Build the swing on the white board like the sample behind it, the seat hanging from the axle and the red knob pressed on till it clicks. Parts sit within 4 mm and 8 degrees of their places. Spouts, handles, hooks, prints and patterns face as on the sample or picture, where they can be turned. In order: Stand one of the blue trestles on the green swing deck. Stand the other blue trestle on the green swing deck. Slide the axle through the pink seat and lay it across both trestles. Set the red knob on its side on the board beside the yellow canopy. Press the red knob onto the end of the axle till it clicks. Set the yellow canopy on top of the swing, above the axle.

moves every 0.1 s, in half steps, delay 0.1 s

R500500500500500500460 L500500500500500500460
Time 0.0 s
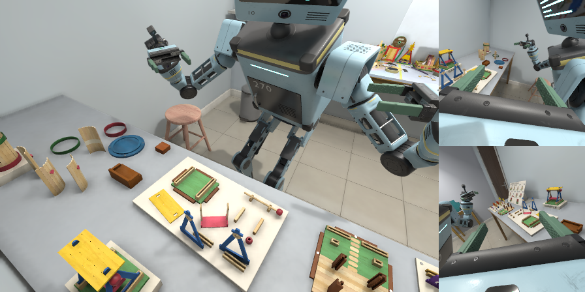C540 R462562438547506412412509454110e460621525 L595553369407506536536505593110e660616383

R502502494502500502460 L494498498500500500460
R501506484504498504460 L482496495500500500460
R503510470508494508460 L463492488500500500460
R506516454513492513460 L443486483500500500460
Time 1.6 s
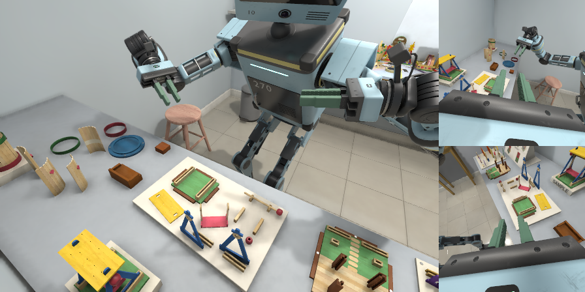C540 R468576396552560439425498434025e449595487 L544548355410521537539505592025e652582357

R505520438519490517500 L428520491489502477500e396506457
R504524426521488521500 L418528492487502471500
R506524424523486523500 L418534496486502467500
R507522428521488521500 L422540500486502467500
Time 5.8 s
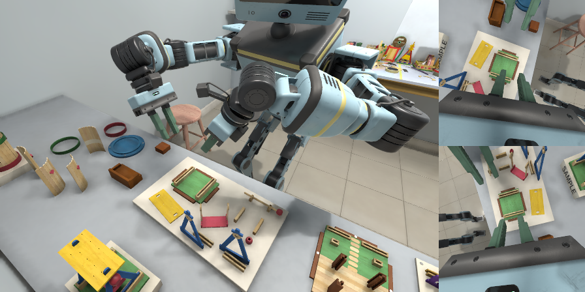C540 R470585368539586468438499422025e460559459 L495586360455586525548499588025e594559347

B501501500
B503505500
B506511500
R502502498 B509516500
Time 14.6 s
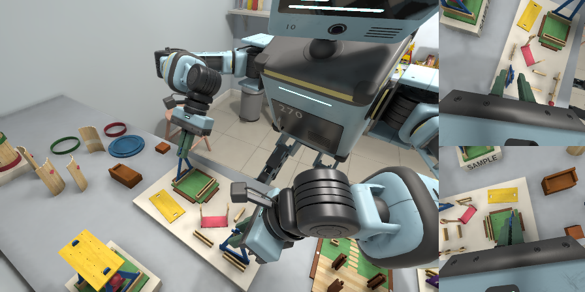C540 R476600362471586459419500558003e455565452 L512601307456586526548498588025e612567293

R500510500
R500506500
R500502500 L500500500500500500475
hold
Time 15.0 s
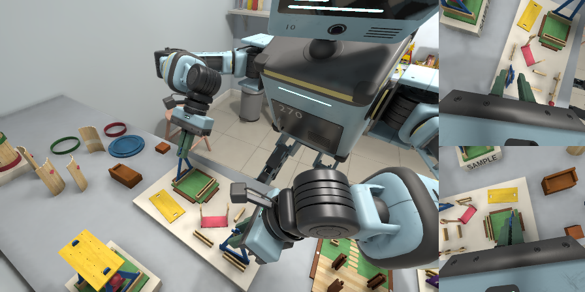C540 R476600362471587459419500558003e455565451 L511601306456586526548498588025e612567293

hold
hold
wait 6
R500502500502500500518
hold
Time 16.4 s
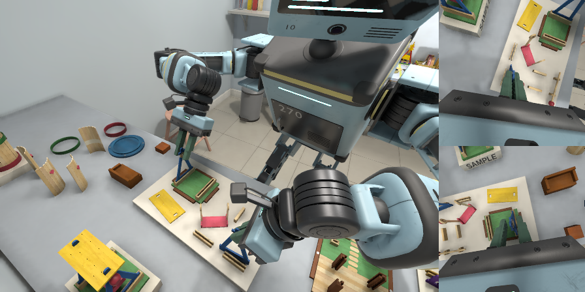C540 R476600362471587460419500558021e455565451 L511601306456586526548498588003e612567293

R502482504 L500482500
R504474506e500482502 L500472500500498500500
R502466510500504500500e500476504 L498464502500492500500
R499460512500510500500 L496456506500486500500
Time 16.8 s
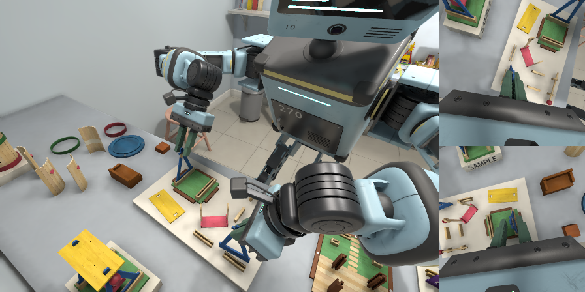C540 R477595363471587460419500559021e455561452 L511596306456586525546498589003e611564293

R491462514500516500500 L493452512500478500500
R479468517500524500500 L491454520500472500500
R467478522500530500500 L487458527500468500500
R457486524500534500500 L484462533500466500500
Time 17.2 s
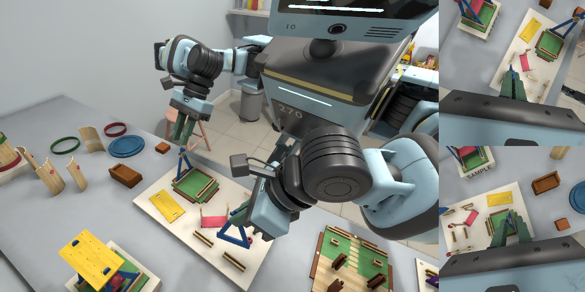C540 R473587367465587465429500570021e456557452 L510586310452586517530498595003e610557293

R449494524500538500500 L482470539500464500500e480462511
R449500522500538502500 L480476545500464500500e475464513
R449504522500538502500 L480482547502464500500e471466515
R449506524500538500500 L480490547502466500500
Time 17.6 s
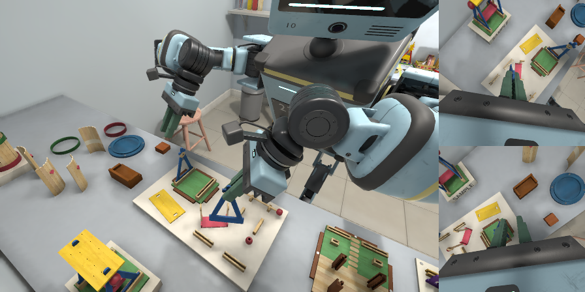C540 R463587372457587476451500587021e455557454 L505580319450587503503498600003e604550296

R449502522498538500500 L480488547500466500500
R449508522500538500500e500484508 L480496549500464500500
R453506522500534502500e502476508 L480498551500464500500e475484515
R459502520500530502500e502482506 L480502549500464500500e451476532
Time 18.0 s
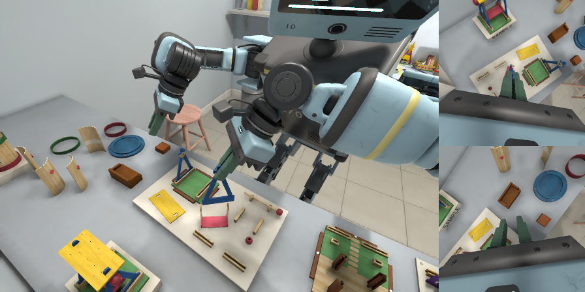C540 R451588377452587489478500598021e456555456 L501578330451587490476497597003e595544301

R469502515500524500500e502486502 L480508549500464498500
R478498511500516500500e502486502 L480508549500464500500
R488500507500508500500e502490500 L484518547500466500500
Re500496502 L484522543500466500500
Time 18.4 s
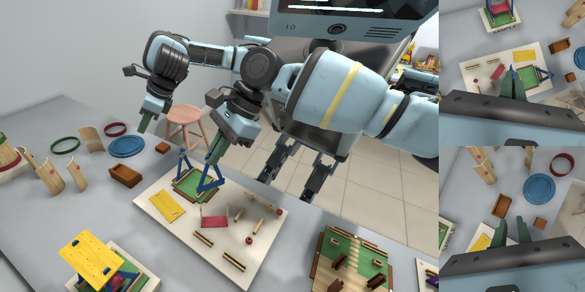C540 R445588380450587497494500600021e456552456 L497581341457587478451498587003e583540310

L486528541500464500500
L488536537502464500500
L491540528502468500500
L493536520500472500500
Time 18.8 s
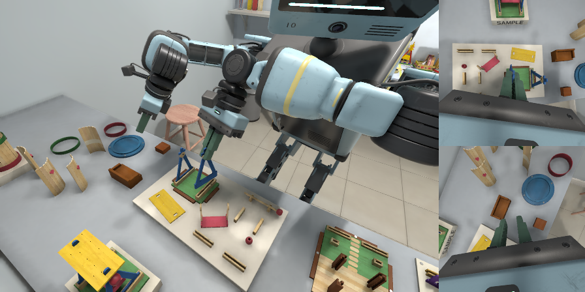C540 R445588380450587497494500600021e456552456 L494587349465588467429498571003e572540319

L497532512500478500500
L498524506500484500500
L500512502
L500504500500498500500
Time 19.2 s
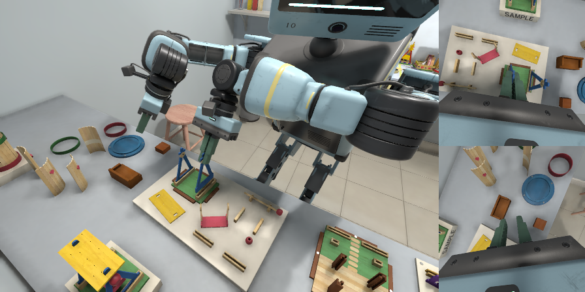C540 R445588380450587497494500600021e456552456 L493594352470588462419498559003e568542322

hold
L500500500
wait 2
L502502502500498500500
L504506502
L504512502
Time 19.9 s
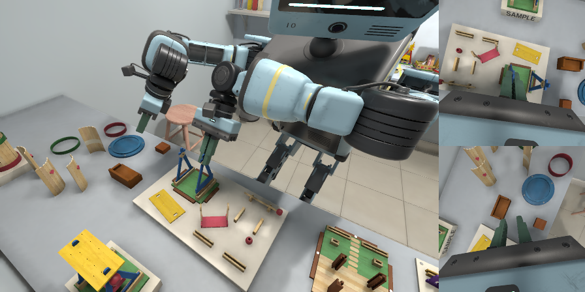C540 R445588380450587497494500600021e456552456 L493594352471588462419498558003e568542322

L504516502
L502520502
L500522500
L500522500
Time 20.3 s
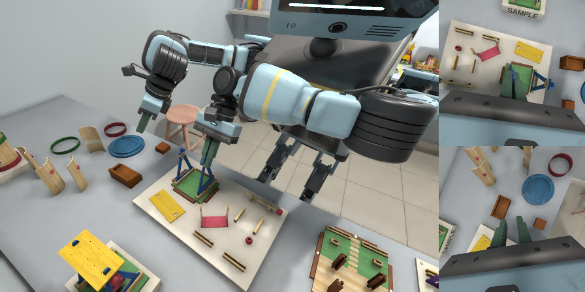C540 R445588380450587497494500600021e456552456 L494597352471588462419498558003e568544322

L500522500
L500518500
L500516500
L500516500500500498500
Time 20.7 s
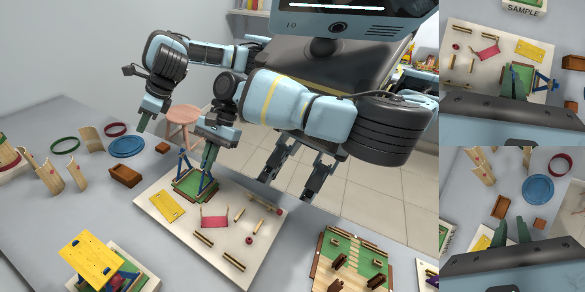C540 R445588380450587497494500600021e456552456 L494600352471587461418498558003e567545322

L500512500
L500508500
L500504500
hold
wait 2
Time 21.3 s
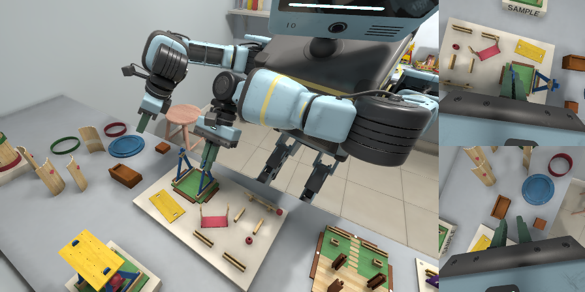C540 R445588380450587497494500600021e456552456 L494600352471587461418499558003e567545322

hold
hold
L500500500500500500500
hold
hold
hold
L500500500500500500518
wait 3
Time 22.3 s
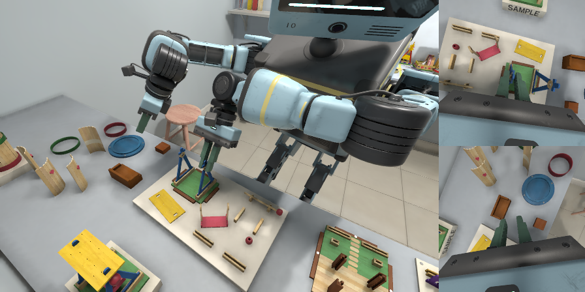C540 R445588380450587497494500600021e456552456 L494600352471588461418499558021e567545322

L500498500
L502494502
L502488504
L504476506
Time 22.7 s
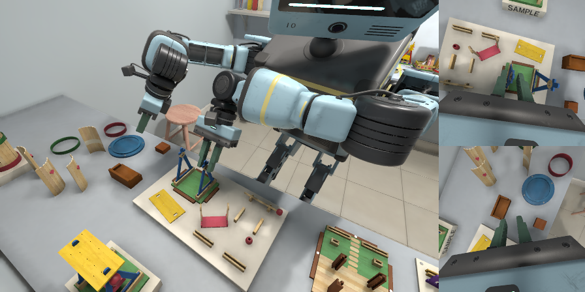C540 R445588380450587497494500600021e456552456 L494599352471588461418499558021e567545322

R504500498 L506468506500502500500
R510500490 L510462506500506502500
R521498475 L518466503500512504500
R534496458e510474451 L526474497498520506500
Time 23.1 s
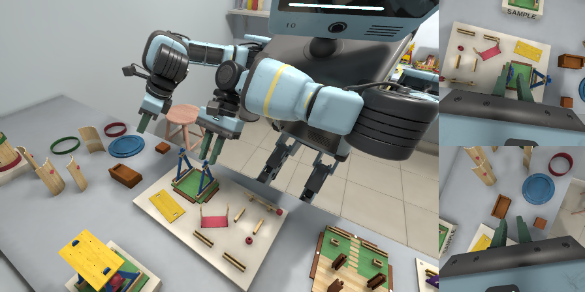C540 R446588378450587497494500600021e456552453 L496592354469587462420498561021e570541321

R547496446500502500513e515460441 L532484490498528508513
R557496435e522458425 L537494486498532510500
R565498427e526468419 L541504484499534512500
R566500423e534468414 L541512482498536510500
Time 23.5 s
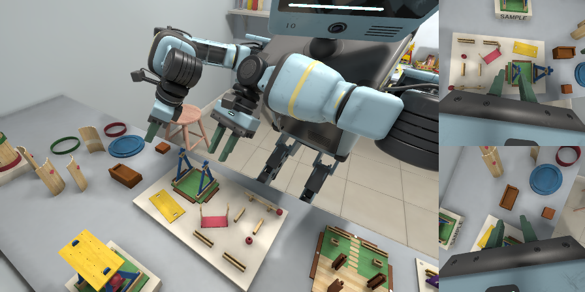C540 R457587365450587497495500600034e461543438 L503589351455584469436494576034e582541310

R564502423e540472414 L541516482498538510500
R565504425e540488418 L543516482500536510500
R565508427e544496418 L543518482500536510500
R565512425e548506418 L541520482499536512500
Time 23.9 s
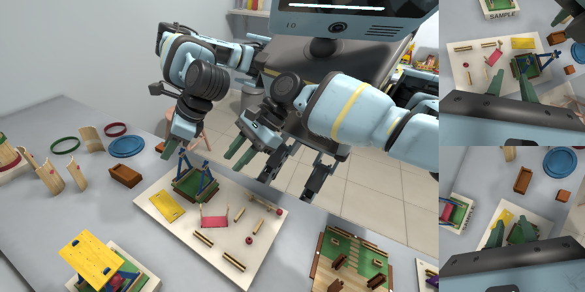C540 R471588351450587498495500600034e468540424 L512591348442579481457490590034e595545301

R563518427e550512422 L541520482499536512500
R561526429 L541520482498536510500
R555530435 L541522484498536510500
R546538448500500502500 L541524484499536512500
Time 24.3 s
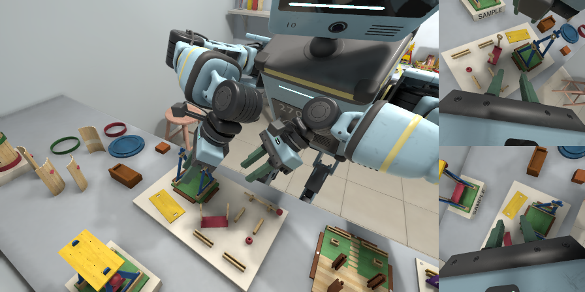C540 R487592333450587498495500600034e482543403 L522596343431573499488489599034e620555292

R534536460 L541522482499536512500
R521530475 L541524484498536510500
R511518487498498500500 L541526484498536510500
R504510496 L539528484498536510500
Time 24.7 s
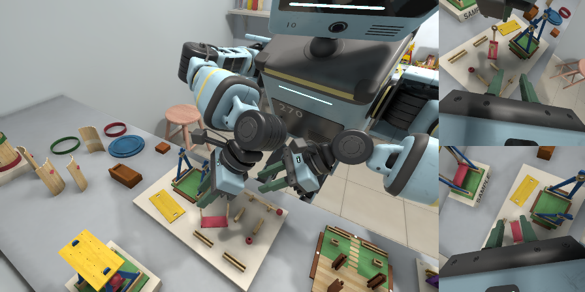C540 R493600326450586498495500600034e488547397 L531602340428567518516491598034e640561292

L537528484499536512500
L535530486499534512500
L531530488498532510500
L528530491496530508500e530530509
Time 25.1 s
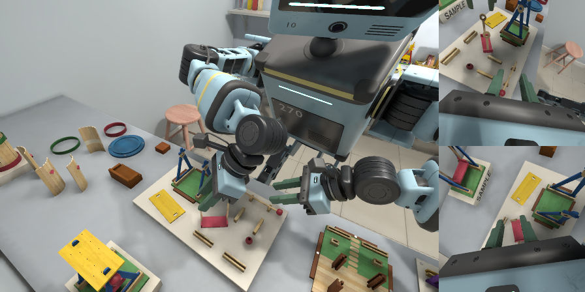C540 R494600325450586497495500600034e488547397 L539608336429560536541494591034e653565294

L522528491496526508500
L516522495498520506500
L510514498500514506500
hold
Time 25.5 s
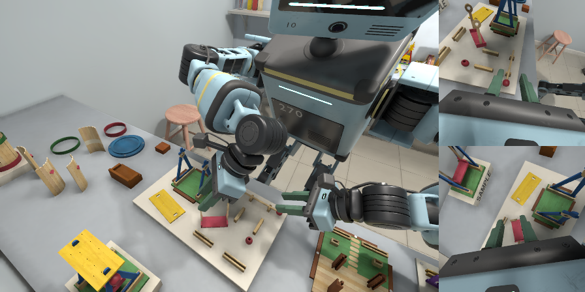C540 R494600325450586497495500600034e488547397 L544613335433557547557498582034e656570295

hold
hold
hold
hold
R500506500 L498504498498500500500
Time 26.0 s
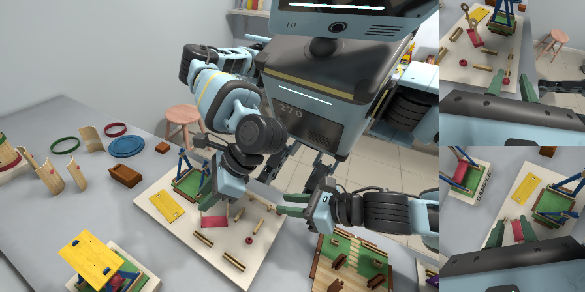C540 R494600325450586497495500600034e488547397 L544614335433556549558499581034e656570295

R500514500 L496510494
R500526502 L496520492498500498500
R498532502 L498528492
R498532500500500498500 L498530496
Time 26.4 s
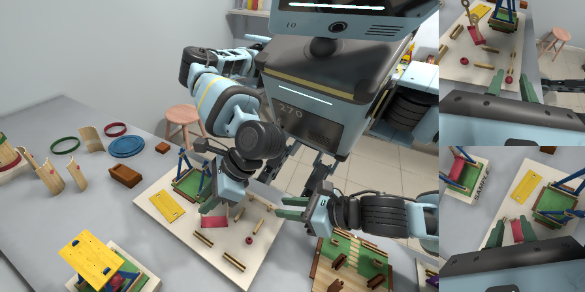C540 R494604326450586497495500600034e488549397 L543617334433557548558499581034e655571295

R500524500 L500526500
R500514500 L500518500
R500508500 L500508500
R500504500 L500504500
